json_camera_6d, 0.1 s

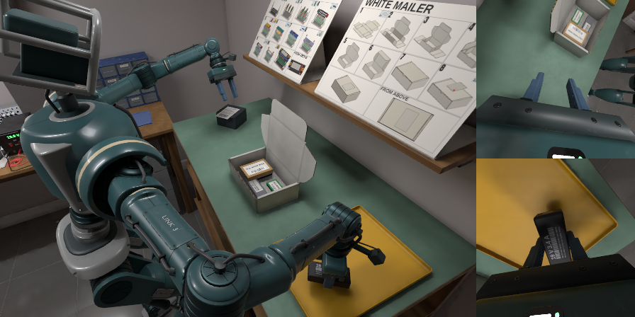R 226 291 664, 8 79 61, -24 61 -75, 43. L -34 -263 1112, 35 93 14, -77 37 -52, 45. Base. Camera 703, -8 -79 -61
{"right": {"position": [0.226, 0.291, 0.664], "rotation": [0.967, 0.088, -0.238, -0.241, 0.610, -0.755], "gripper": 0.043}, "left": {"position": [-0.034, -0.263, 1.112], "rotation": [0.537, -0.074, -0.840, -0.769, 0.366, -0.524], "gripper": 0.045}, "base": [0.000, 0.000, 0.000]}

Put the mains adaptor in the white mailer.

{"right": {"position": [0.224, 0.269, 0.648], "rotation": [0.967, 0.088, -0.238, -0.241, 0.609, -0.755], "gripper": 0.034}, "left": {"position": [-0.034, -0.263, 1.112], "rotation": [0.537, -0.074, -0.840, -0.769, 0.366, -0.524], "gripper": 0.045}, "base": [0.000, 0.000, 0.000]}
